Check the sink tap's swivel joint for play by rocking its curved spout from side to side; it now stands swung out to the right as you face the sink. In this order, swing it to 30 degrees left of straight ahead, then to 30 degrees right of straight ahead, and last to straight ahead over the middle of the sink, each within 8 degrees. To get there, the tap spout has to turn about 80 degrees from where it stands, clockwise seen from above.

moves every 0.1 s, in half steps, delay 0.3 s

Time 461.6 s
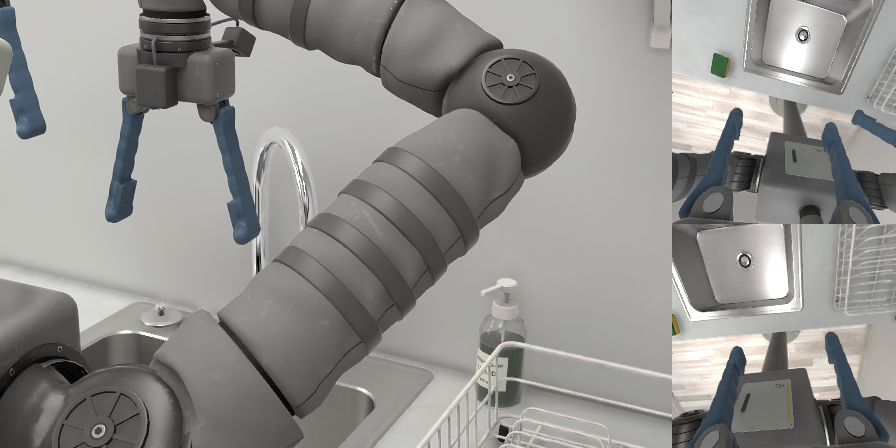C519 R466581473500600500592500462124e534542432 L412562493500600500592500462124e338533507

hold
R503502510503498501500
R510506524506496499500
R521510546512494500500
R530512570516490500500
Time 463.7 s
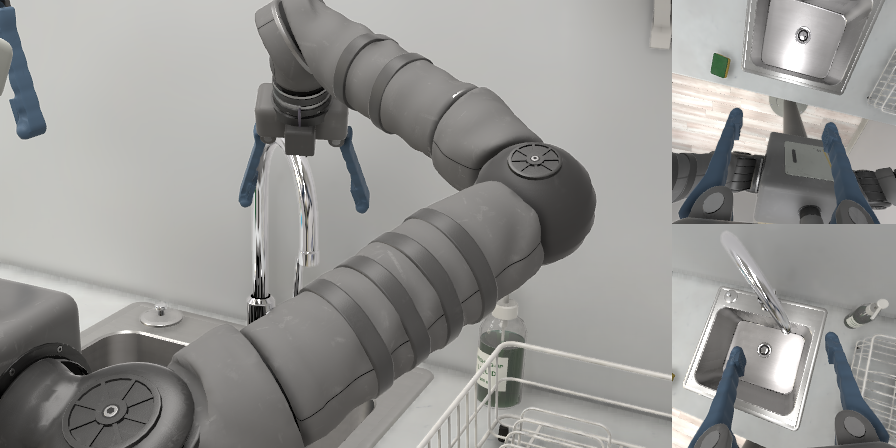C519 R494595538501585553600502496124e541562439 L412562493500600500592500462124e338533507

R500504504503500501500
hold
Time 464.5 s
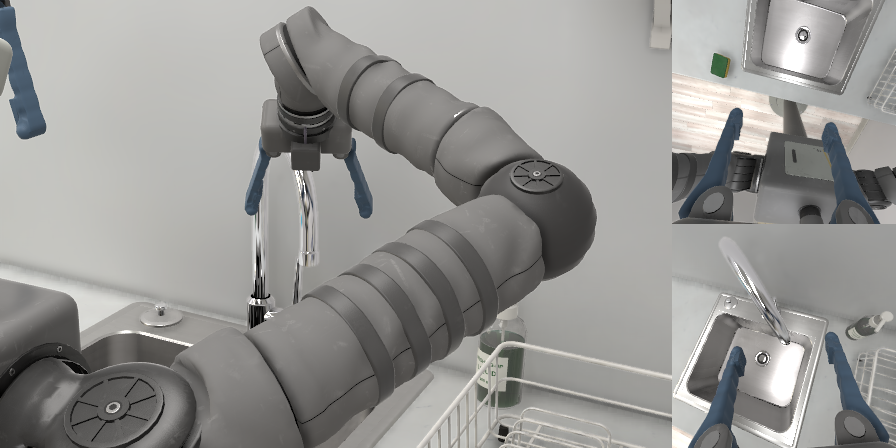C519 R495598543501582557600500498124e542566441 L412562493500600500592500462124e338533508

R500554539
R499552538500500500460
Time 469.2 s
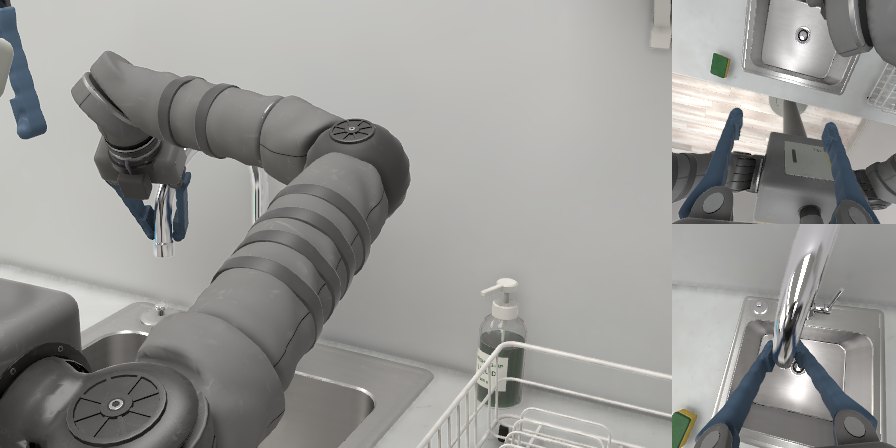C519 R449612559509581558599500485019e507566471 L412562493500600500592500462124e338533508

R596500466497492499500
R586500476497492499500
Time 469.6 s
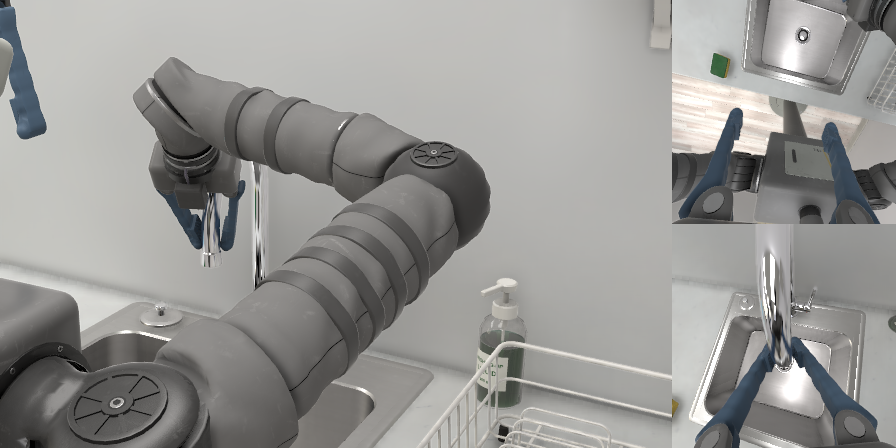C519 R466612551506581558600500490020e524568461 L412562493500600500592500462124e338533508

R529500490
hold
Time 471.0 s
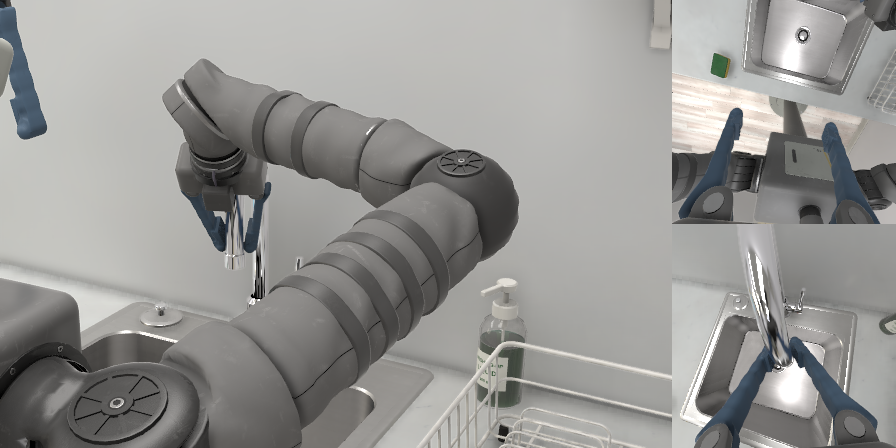C519 R470612550506581558600500491020e529568458 L412562493500600500592500462124e338533507

R455500506498502501500
R471500501
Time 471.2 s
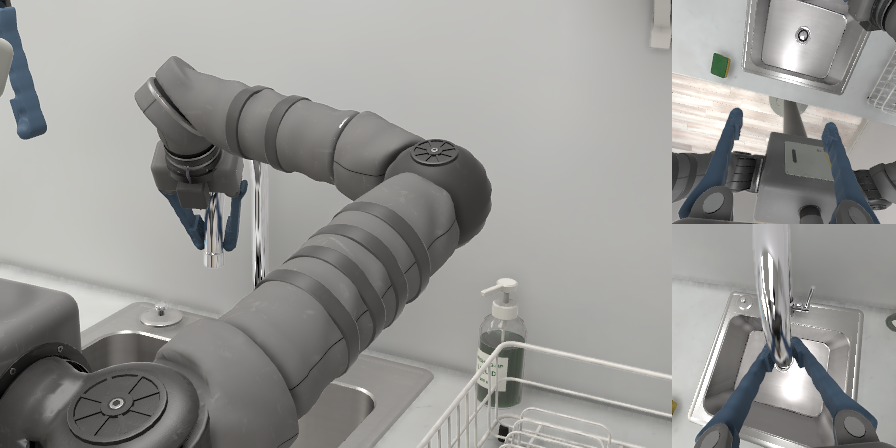C519 R463612552507582557599500488020e523568462 L412562493500600500592500462124e338533507

hold
R489500493
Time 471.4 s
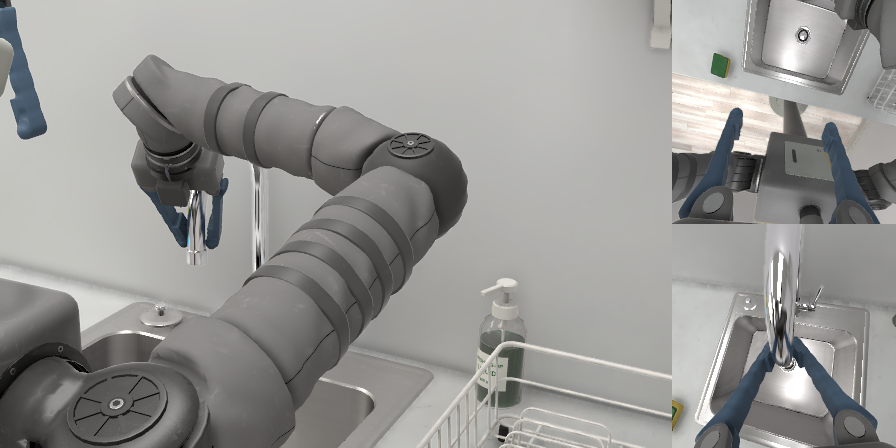C519 R458612553508582557599500487020e519567465 L412562493500600500592500462124e338533507

hold
hold
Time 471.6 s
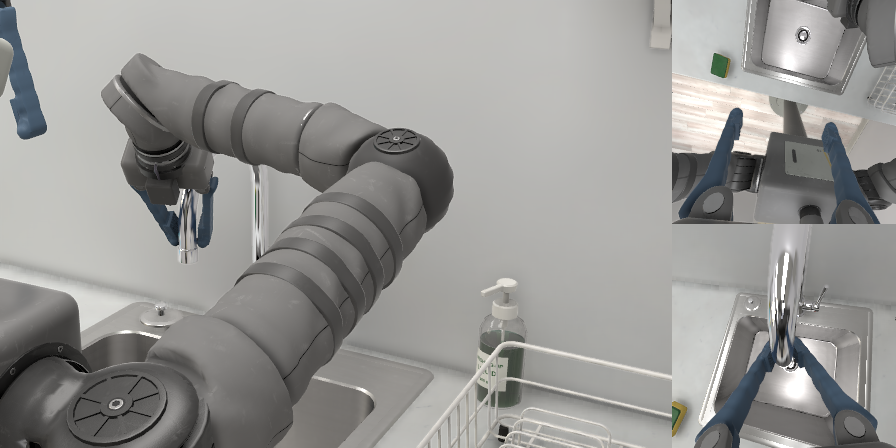C519 R456612554508582557599500486020e516566466 L412562493500600500592500462124e338533507

R492500491498498501532
hold
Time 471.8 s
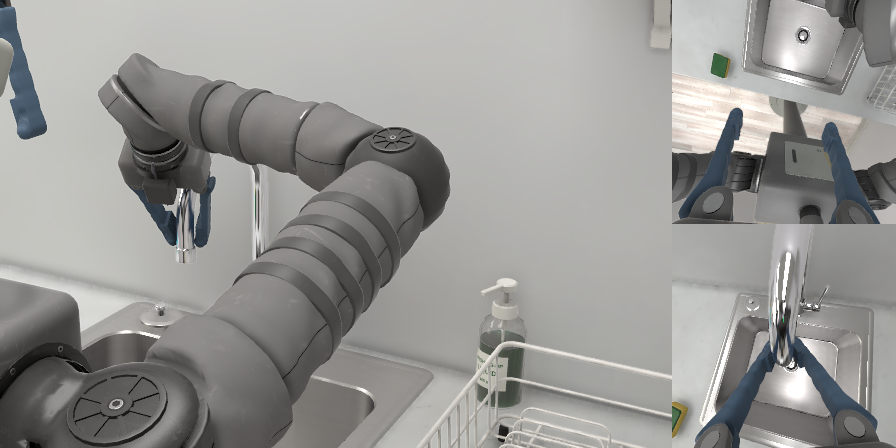C519 R455612555508582557599500486020e516566466 L412562493500600500592500462124e338533507

hold
hold
R500500500
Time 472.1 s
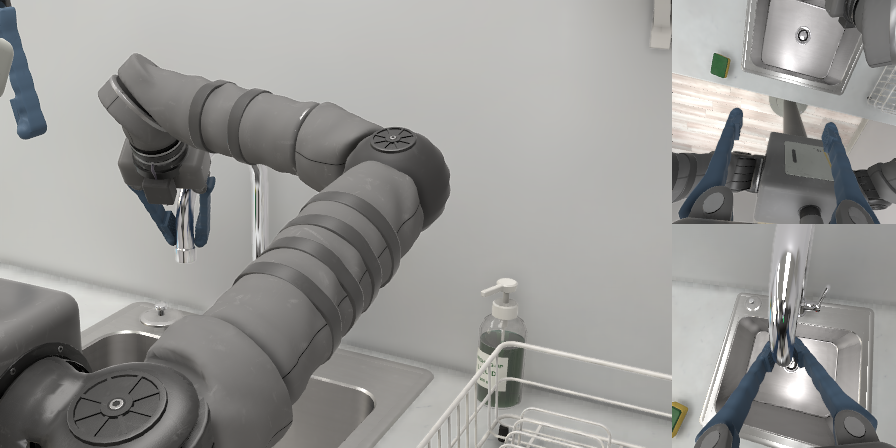C519 R455612555508582557599500486020e516566466 L412562493500600500592500462124e338533507

hold
R499496494500500500540
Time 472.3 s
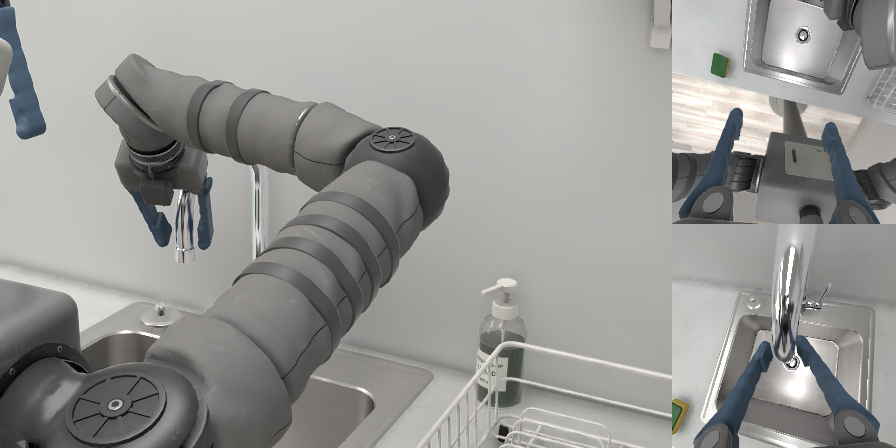C519 R454612553508582557599500487051e516566467 L411562493500600500592500462124e338533507

R499486482500500500540
R502470464500500500540
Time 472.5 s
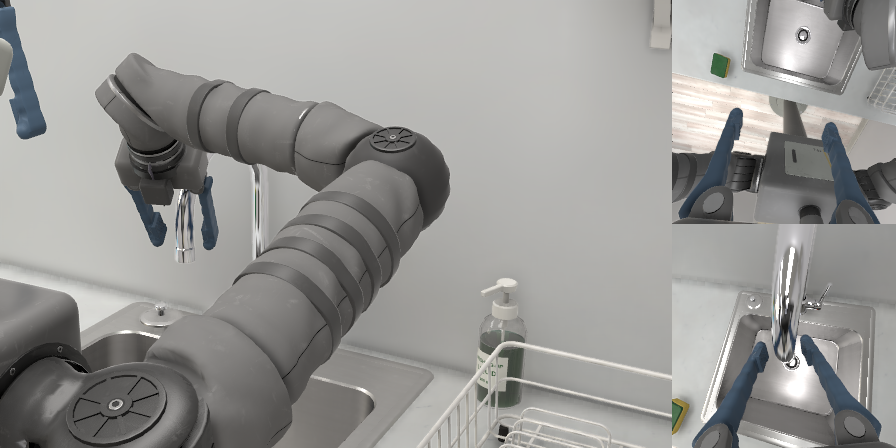C519 R454612554508582557599500487052e516566466 L412562493500600500592500462124e338533507

R506454443500500500532
R512446427
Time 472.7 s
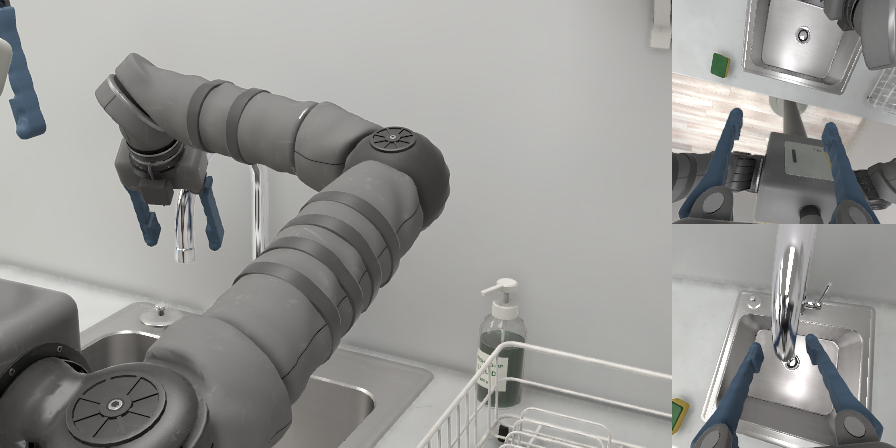C519 R454612553508582557599500487081e516566466 L412562493500600500592500462124e338533507

R524444420
R534450421
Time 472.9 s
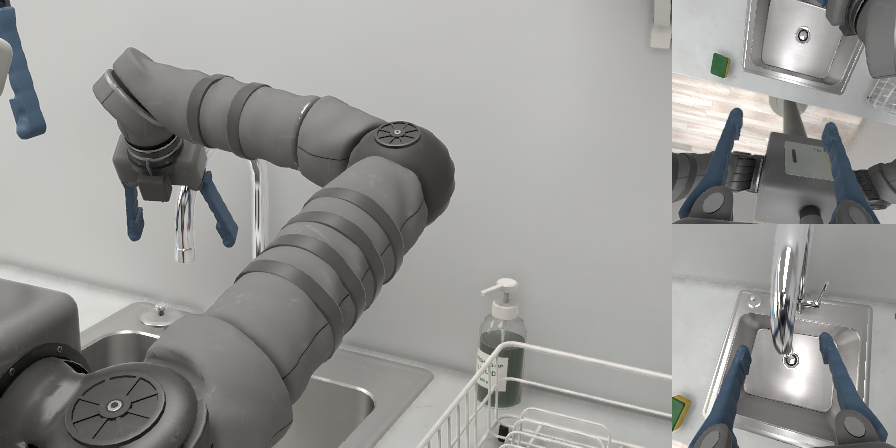C519 R454609550508582557599500487117e517565465 L412562493500600500592500462124e338533507

R543456428e548480448
R541466440
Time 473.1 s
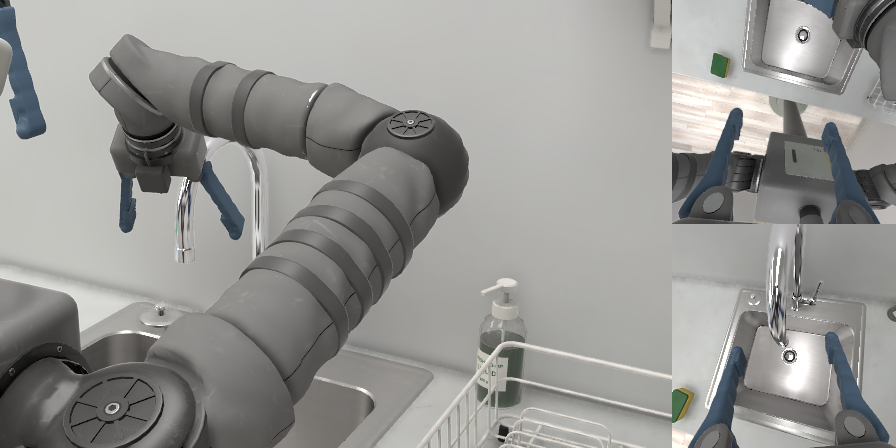C519 R455604544508582557599500487124e519561462 L412562493500600500592500462124e338533508

R535476453
R525486471
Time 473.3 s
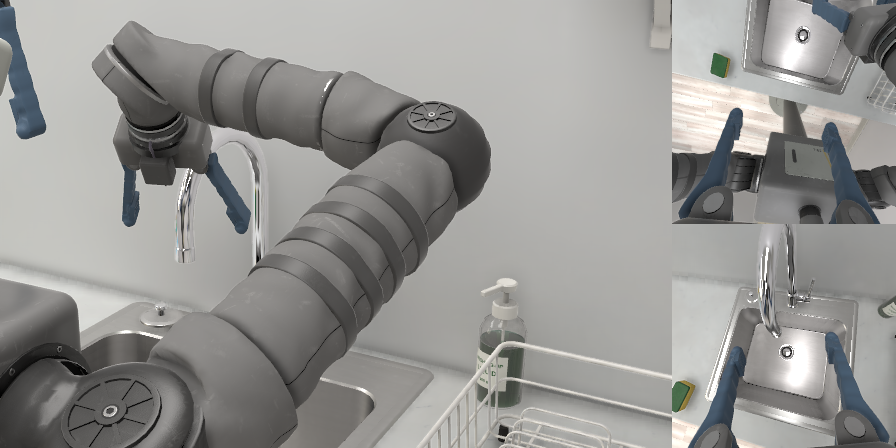C519 R458600537508582557599500487124e523558458 L412562493500600500592500462124e338533508

hold
hold
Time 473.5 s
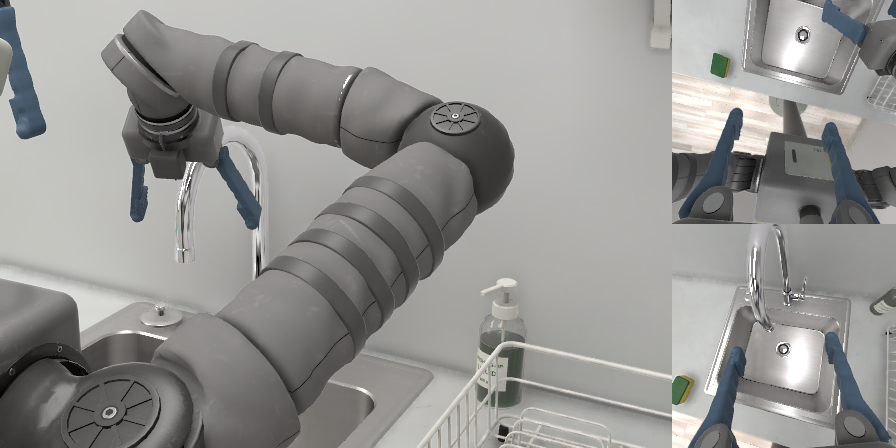C519 R462597532507582557599500487124e527557453 L412562493500600500592500462124e338533508

hold
R500500500
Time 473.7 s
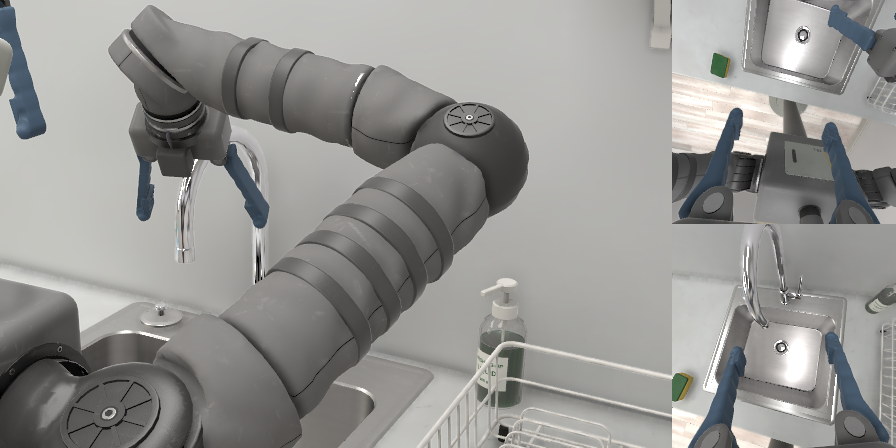C519 R464596529507582557599500487124e530557450 L412562493500600500592500462124e338533508

hold
hold
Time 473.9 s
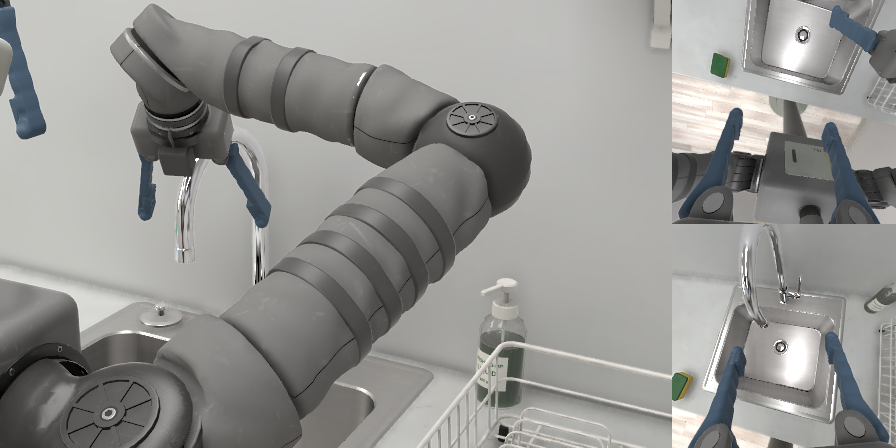C519 R464596529507582557599500487124e530556450 L412562493500600500592500462124e338533508

hold
hold
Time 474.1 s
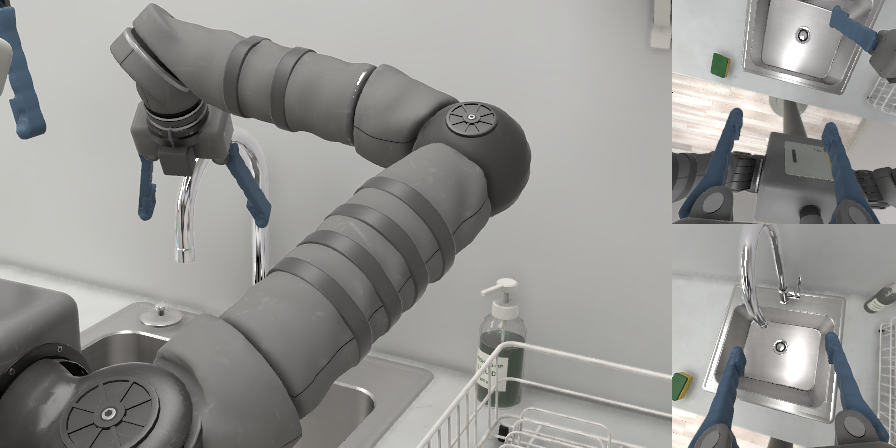C519 R464596529508582557599500487124e530556450 L412562493500600500592500462124e338533507

hold
hold
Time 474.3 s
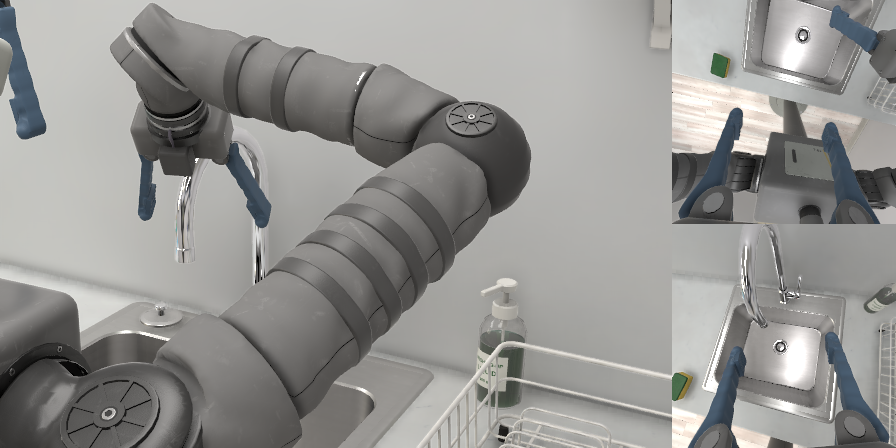C519 R464596529508582557599500487124e530556450 L412562493500600500592500462124e338533507

hold
hold
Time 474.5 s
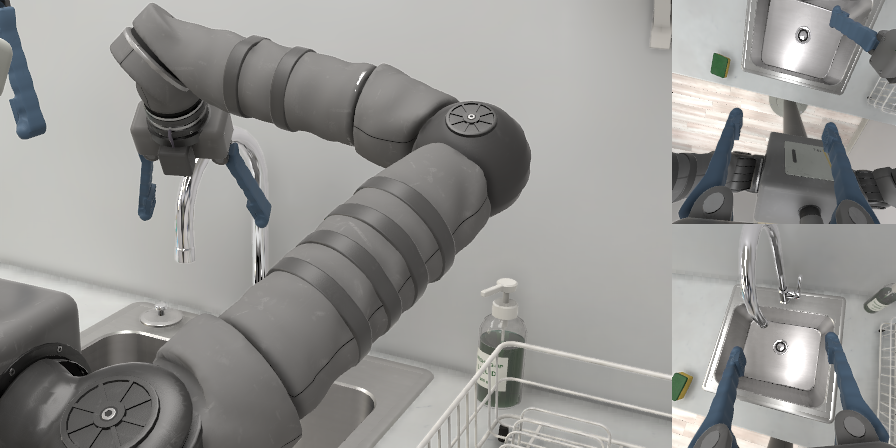C519 R464596529508582557599500487124e530556450 L412562493500600500592500462124e338533507

done
